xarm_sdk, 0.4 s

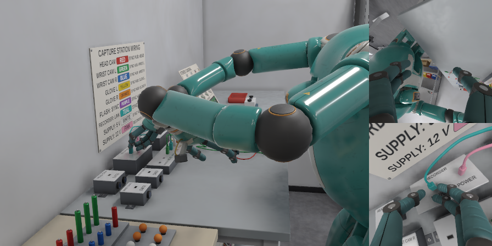R 699 -64 887, 67 -1 -74, -34 -89 -31, 17, tips 0 -19 145, 12 21 147, -12 11 144. L 361 236 966, -48 -57 -67, 86 -44 -25, 85, tips 0 55 146, 12 -47 147, -12 -47 147. Base. Camera 209 1140 1275, 24 -94 -24, -97 -24 -3
right.set_servo_cartesian([699.3, -64.0, 887.5, -157.5, -36.9, -35.0])
right.set_gripper_position(117)
right.move_thumb(0.0, -18.6, 144.5)
right.move_index(11.5, 21.1, 146.8)
right.move_middle(-11.5, 10.5, 143.8)
left.set_servo_cartesian([360.6, 235.9, 966.3, -159.7, 44.5, 77.6])
left.set_gripper_position(572)
left.move_thumb(0.0, 54.7, 145.7)
left.move_index(11.5, -47.4, 146.8)
left.move_middle(-11.5, -47.1, 146.7)
base.move(0.0, 0.0, 0.0)

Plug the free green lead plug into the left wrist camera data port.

right.set_servo_cartesian([659.8, -73.4, 926.9, -157.5, -33.7, -36.5])
right.set_gripper_position(152)
right.move_thumb(0.0, -19.9, 144.8)
right.move_index(11.5, 19.1, 146.8)
right.move_middle(-11.5, 19.5, 146.8)
left.set_servo_cartesian([316.7, 180.2, 940.5, -159.2, 44.2, 51.4])
left.set_gripper_position(369)
left.move_thumb(0.0, 41.4, 145.7)
left.move_index(11.5, -28.8, 146.9)
left.move_middle(-11.5, -28.0, 146.7)
